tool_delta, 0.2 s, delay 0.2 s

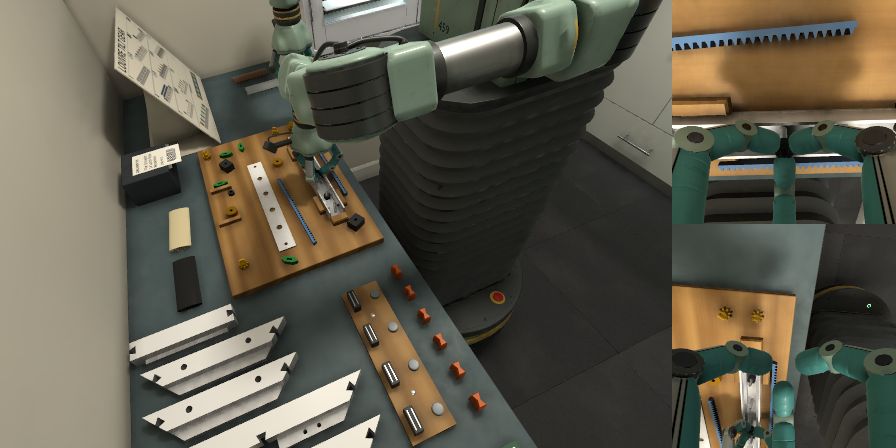R -132 462 854, 0 100 0, 100 0 -5, 22, tips 0 -19 132, 17 9 132, -17 9 132. L -90 562 618, -1 100 1, -78 -2 63, 11, tips 0 13 132, 11 -6 132, -13 -7 132. Base. Camera 1368, -6 77 64, 100 8 0

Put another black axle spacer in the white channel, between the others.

R500500500500500500501t500501500i500500500m500500500 L500500505500500500489t500499499i498501499m502501499 B500500500
